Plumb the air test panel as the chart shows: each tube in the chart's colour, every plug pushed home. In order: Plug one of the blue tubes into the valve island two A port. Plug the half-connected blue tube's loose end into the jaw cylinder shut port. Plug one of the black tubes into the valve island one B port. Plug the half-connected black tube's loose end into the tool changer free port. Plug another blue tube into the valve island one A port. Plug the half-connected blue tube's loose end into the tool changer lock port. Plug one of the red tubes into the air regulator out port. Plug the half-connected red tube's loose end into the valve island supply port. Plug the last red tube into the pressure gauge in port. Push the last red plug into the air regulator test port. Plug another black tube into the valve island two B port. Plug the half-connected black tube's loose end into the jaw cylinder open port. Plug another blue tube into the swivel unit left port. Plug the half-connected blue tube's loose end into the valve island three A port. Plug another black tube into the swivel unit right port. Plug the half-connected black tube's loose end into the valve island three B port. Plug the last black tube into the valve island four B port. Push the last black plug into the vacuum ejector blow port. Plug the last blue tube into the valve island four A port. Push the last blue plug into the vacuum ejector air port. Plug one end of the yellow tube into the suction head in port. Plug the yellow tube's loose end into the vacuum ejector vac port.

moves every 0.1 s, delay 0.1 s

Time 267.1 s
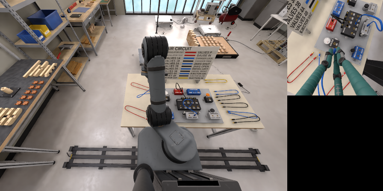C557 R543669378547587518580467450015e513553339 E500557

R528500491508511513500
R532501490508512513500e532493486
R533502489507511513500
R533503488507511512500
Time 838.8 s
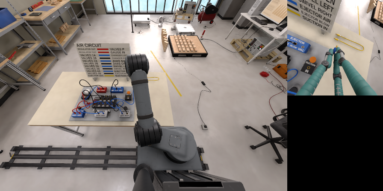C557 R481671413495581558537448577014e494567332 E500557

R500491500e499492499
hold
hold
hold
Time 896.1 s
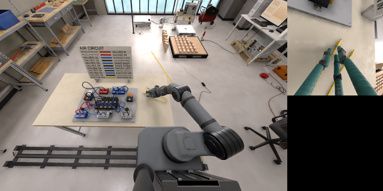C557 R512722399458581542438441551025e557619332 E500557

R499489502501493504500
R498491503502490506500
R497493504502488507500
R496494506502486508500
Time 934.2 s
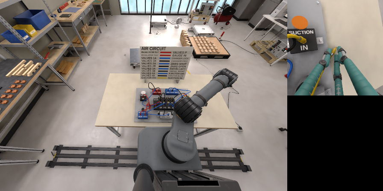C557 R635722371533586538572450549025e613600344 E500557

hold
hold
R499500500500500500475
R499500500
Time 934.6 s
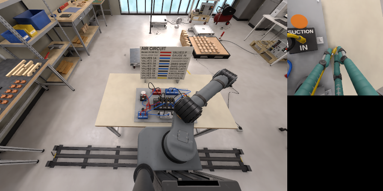C557 R635723370533586538572451549025e613600344 E500557

hold
hold
hold
hold
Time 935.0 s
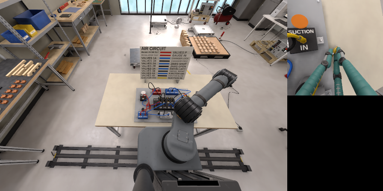C557 R634723370533586538572451549016e613600344 E500557

hold
hold
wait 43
R501497500
R502493501
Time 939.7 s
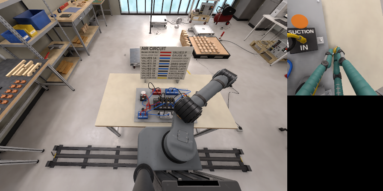C557 R634723370533586538572451549015e613600344 E500557

R503487501
R503481502
R503478501
R502478501
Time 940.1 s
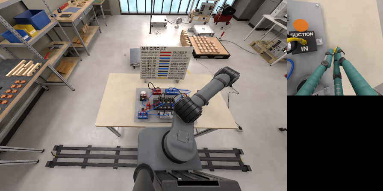C557 R635717371533586538572451549015e612595343 E500557

R502483501
R501489501
R500495500
R500498500
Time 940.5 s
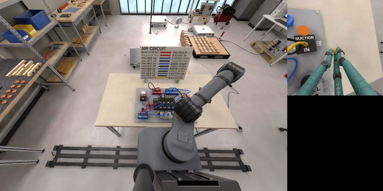C557 R636710371533586538572451549015e611587342 E500557

hold
hold
hold
hold
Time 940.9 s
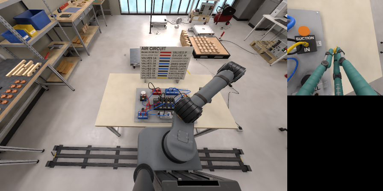C557 R636709371533586538572451549015e611587342 E500557

hold
R500495500
R500489500
R500481500
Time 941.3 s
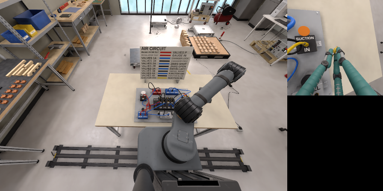C557 R636709371533586538572451549015e610586342 E500557

R500473500
R500466500
R500461500
R500458500
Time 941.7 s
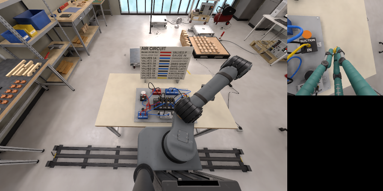C557 R636697371534586538572450549015e606575339 E500557

R500458500
R500463500
R501470501
R501479501
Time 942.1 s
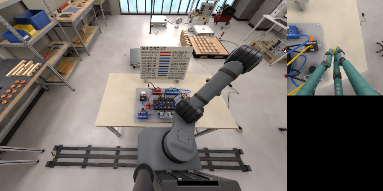C557 R636680371533586538572450549015e598560332 E500557

R500487500
R500494500
hold
hold
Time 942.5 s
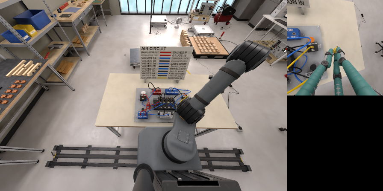C557 R636673371533586538572451549015e594555329 E500557

hold
hold
B500497500
B500486500
B500471500
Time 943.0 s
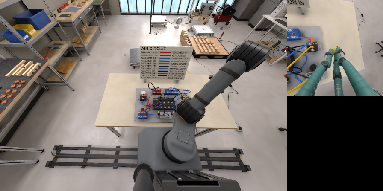C557 R637673371534586538572450549015e595555329 E500557

B499457500
B499448500
B499442500
R500500501 B499440500
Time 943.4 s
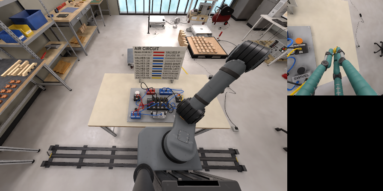C557 R636673371533586538572451549015e591555329 E500557

B499442501
B499449501
B499459500
B499471500
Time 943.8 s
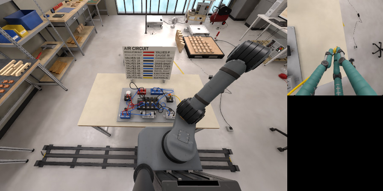C557 R636673371533586538572451549015e591555329 E500557

B500485500
hold
hold
hold
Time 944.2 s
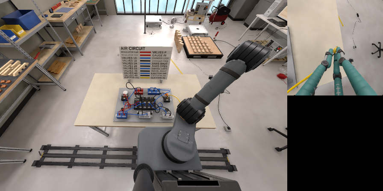C557 R636673371533586538572451549015e595555329 E500557

hold
hold
hold
hold
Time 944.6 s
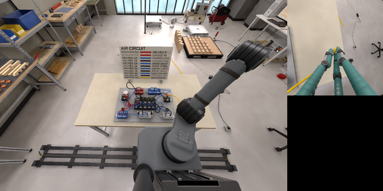C557 R636673371533586538572451549015e594555329 E500557

hold
hold
R496500502499501501500
R489500504498501503500
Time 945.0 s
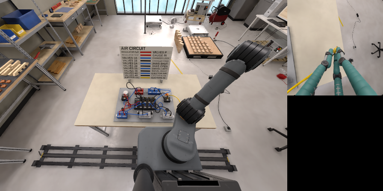C557 R636673371533586538572451549015e594555329 E500557

R479500509496502506500
R472500512495503508500
R468500514495503509500
R467500514494503510500
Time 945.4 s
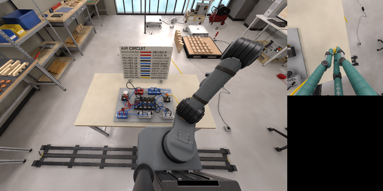C557 R626673376526591531578461549015e590554332 E500557

R464500515494504511500
R459501516494504512500
R454502518493504513500
R453502519493504514500
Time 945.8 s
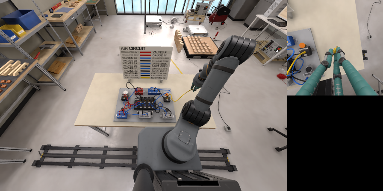C557 R607673383511598519587481546015e584554337 E500557

R454501519493504514500
R456501519493504514500
R456501518493504514500
R456502518493504513500
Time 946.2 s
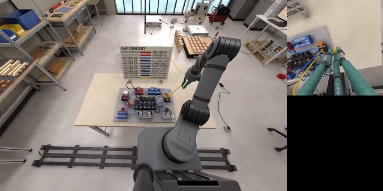C557 R590673390494599509591501542015e581557343 E500557

R455502518493504513500
R456501518493504513500
R457501518494504513500
R457502518494505513500
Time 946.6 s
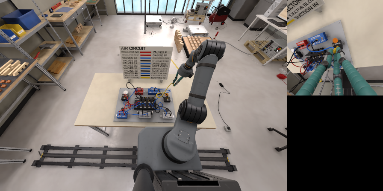C557 R569674399474596497590525534015e576567355 E500557

R456503518493505513500
R457503517493504513500
R462508515494504512500
R470515512496504509500
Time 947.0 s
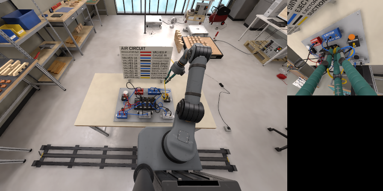C557 R552675405458590490586543526015e573576362 E500557

R479523508498503507500
R488532505499502504500
R496537503
R499538502
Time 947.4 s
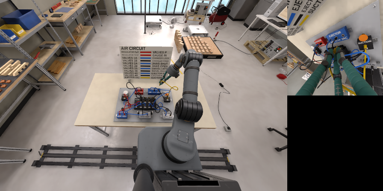C557 R544689408450586487583552521015e571592370 E500557

R501535500
R501529500
R502520500
R501513500500500500500
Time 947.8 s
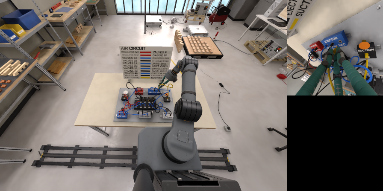C557 R544701408450586488583551521015e571600371 E500557

R500507500
R500503500
hold
hold
